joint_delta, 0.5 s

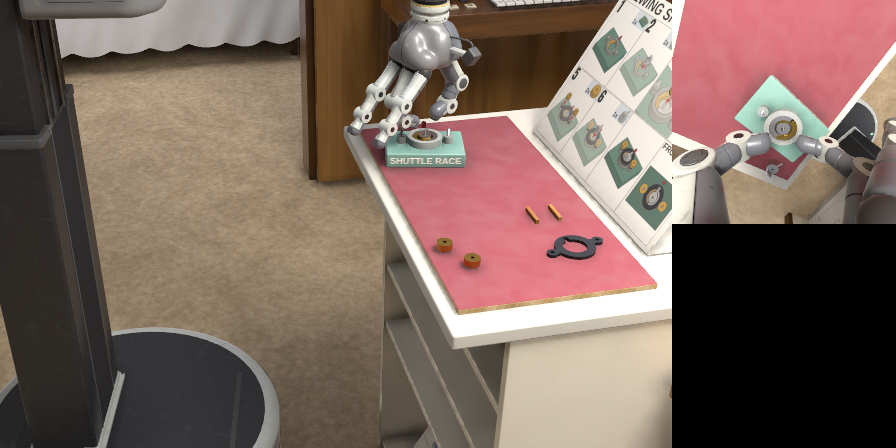R joints -48 76 -63 109 -76 -71 -74, 562 -4 73, 0 0 -100, -79 -61 0, 29, tips 0 -28 158, 30 124 157, 0 25 160, -30 125 157. Torso joints 903. Base. Camera 386 -1414 717, 2 86 -51, 100 -2 -1

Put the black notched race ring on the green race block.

R507513514493511511491486t500507501i500500500m500493500r500500500 B500500500
